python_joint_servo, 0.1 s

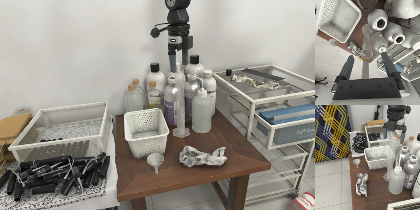R joints 13 73 93 0 14 -13, 519 -96 268, 0 0 -100, 0 -100 0, 68. Camera 201 476 460, 53 -72 -46, -83 -56 -8
arm.servo_j([0.230, 1.277, 1.628, 0.001, 0.238, -0.231])
arm.gripper.move(0.068)

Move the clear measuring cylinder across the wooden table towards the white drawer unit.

arm.servo_j([0.228, 1.343, 1.574, 0.001, 0.224, -0.229])
